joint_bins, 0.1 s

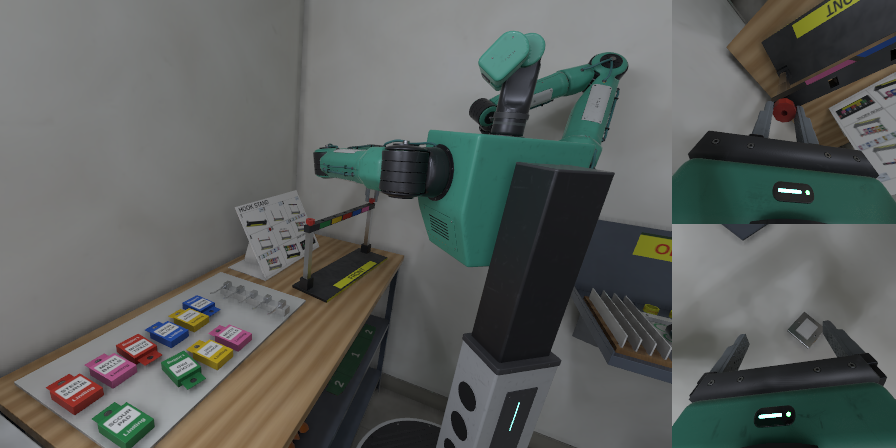R joints 155 34 -121 138 -69 114 -93, 362 -287 551, 25 -78 -58, 25 63 -74, 110. L joints 84 15 -82 67 82 -93 55, 710 57 276, 0 -1 -100, -6 100 -1, 31. Torso joints 796. Base. Camera -608 605 608, 91 -27 -31, -25 -96 9

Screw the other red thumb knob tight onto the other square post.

128 128 128 128 128 128 128 255 129 128 126 128 129 129 88 59 128 128 128 128
